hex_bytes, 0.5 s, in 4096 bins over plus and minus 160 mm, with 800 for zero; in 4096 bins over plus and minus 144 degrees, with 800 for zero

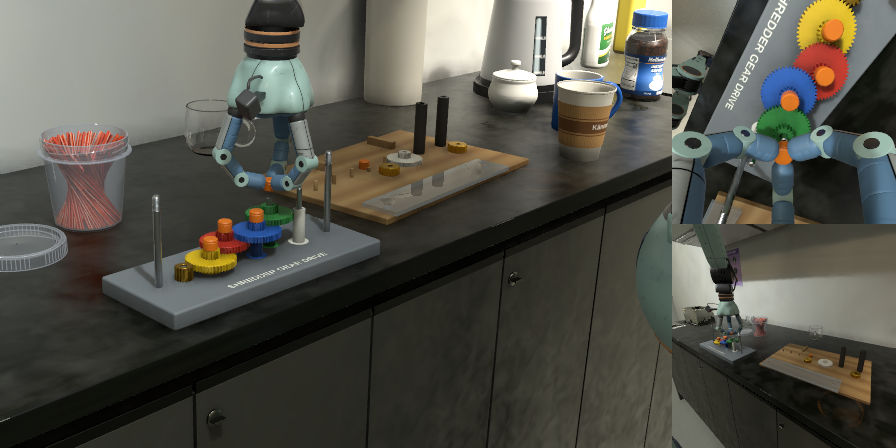R -63 360 1099, -1 100 0, -75 0 66, 10, tips 0 -13 131, 11 6 132, -12 6 131. Base. Camera 447, 1 34 94, 100 -3 0

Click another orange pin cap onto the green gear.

80A8058A5800800800FFF80082A7D67C87E27AF8427D97B2800800800
